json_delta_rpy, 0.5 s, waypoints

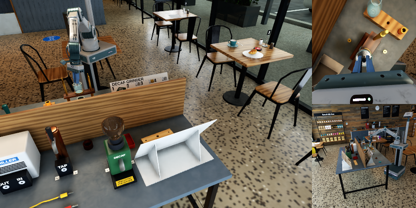R 542 -484 262, 3 -22 -98, -99 -14 0, 11. Base. Camera 1736 -1106 949, -51 63 -58, 78 62 -1

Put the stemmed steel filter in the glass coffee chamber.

{"arm": {"position": {"x": 0.1, "y": 0.0, "z": -30.5}, "rotation": {"roll": -0.1, "pitch": -0.1, "yaw": 0.0}, "grip": 0.00}, "base": {"forward": -0.1, "left": 0.0, "turn_left": 0.0}}
